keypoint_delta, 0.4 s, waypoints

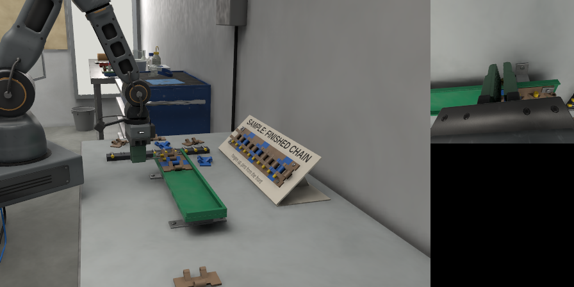R -211 375 1082, -1 100 1, -37 -1 93, 8. Base. Camera 459, 1 29 96, 100 -2 0

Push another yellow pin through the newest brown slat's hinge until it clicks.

R518515495496500504505500490 B500500501
